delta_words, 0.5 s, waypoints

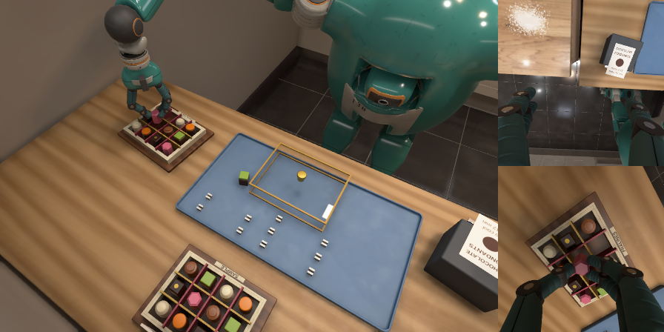R -258 536 587, 0 100 0, 93 1 36, 16, tips 0 -17 145, 12 17 146, -12 15 146. L 602 319 189, 0 100 0, -85 0 52, 126, tips 0 75 145, 12 -74 147, -12 -74 147. Base. Camera 614, -1 80 60, 100 1 0

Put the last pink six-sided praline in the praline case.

R down 15 near 1 cw 2 close 14t500504499i500496499m500498499 L left 1 B500500500
